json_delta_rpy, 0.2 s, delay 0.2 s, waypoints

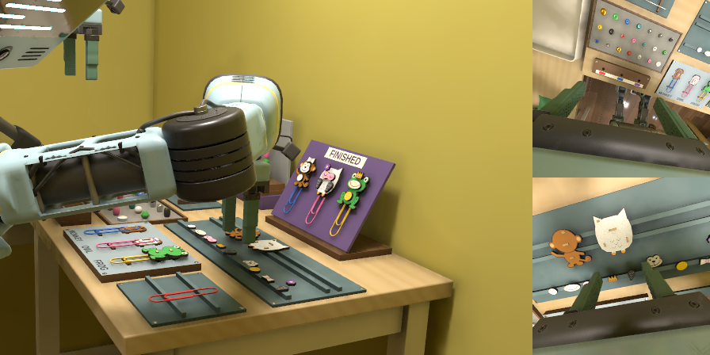R 545 -220 36, 0 0 -100, -10 -99 0, 64. L 425 193 264, 0 0 -100, 0 -100 0, 110. Base. Camera -38 -1115 346, 57 80 -20, 82 -57 5

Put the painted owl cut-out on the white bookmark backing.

{"right": {"position": {"x": 51.3, "y": -7.3, "z": -9.3}, "rotation": {"roll": 0.0, "pitch": 0.0, "yaw": -0.1}}, "left": {"position": {"x": 0.2, "y": 0.0, "z": -0.2}}, "base": {"forward": 0.1, "left": 0.1, "turn_left": 0.0}}
